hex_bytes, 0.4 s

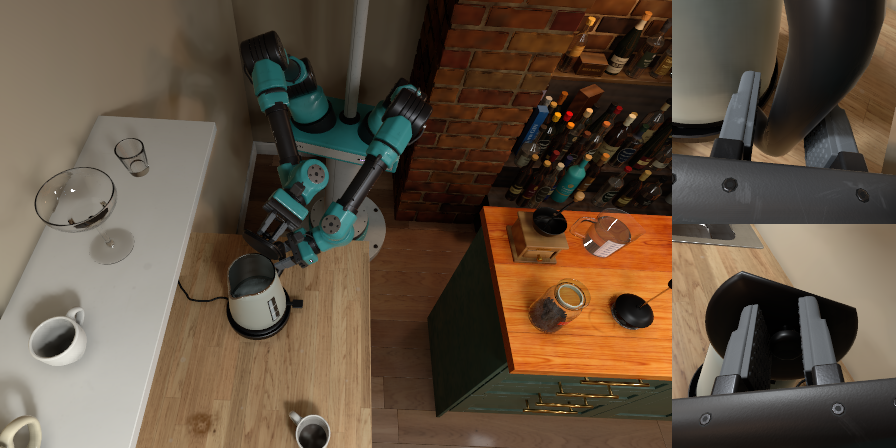R -119 891 563, -49 9 -87, -78 -50 39, 23. L -111 1087 602, -88 36 -30, -34 -5 94, 33. Camera 1193, 4 83 55, 100 -5 0

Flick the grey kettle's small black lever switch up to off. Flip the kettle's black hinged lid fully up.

8047F97FE8008008007857FA7FC80180480480A739
